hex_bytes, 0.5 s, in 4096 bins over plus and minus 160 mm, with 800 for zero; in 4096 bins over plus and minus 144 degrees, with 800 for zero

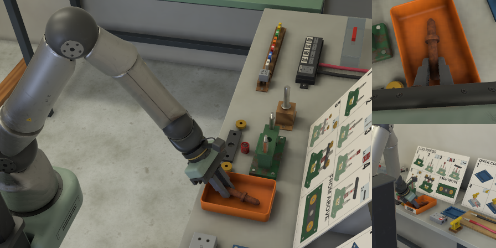R 16 1111 883, 50 82 -27, -48 0 -88, 15. Base. Camera 1132, -5 70 71, 100 8 0

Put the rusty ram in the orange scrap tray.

7FB801807800800800C12800800800
